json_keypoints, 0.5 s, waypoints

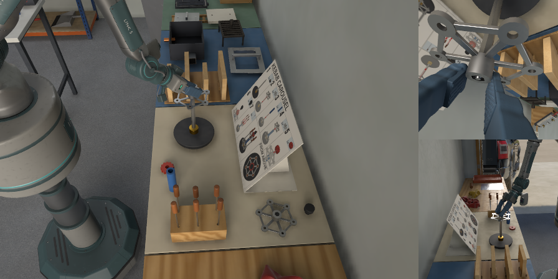R 608 -88 231, 69 18 -70, -25 97 0, 27. Base. Camera 291 -896 944, 28 59 -75, 90 -43 1
{"arm": {"points": [525.0, -109.4, 315.6, 613.6, -110.8, 231.3, 601.8, -65.1, 231.3]}, "base": [0.0, 0.0, 0.000]}

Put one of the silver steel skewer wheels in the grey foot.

{"arm": {"points": [523.5, -111.0, 210.5, 608.7, -99.3, 126.3, 603.7, -79.8, 126.3]}, "base": [-0.1, 0.0, 0.000]}
